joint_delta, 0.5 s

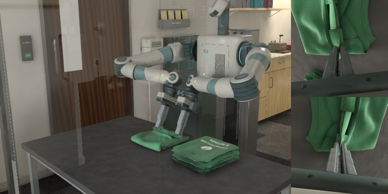R joints 80 25 -103 134 46 -95 22, 497 -68 50, 46 0 -89, 89 0 46, 6. L joints 79 27 -101 134 46 -94 19, 500 75 49, 45 0 -89, -89 0 -45, 6. Torso joints 665. Base. Camera 1669 1144 610, -65 -73 -23, -74 67 -2

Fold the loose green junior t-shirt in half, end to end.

R486495487504472492511498 L486496487507470491513501 B500500500
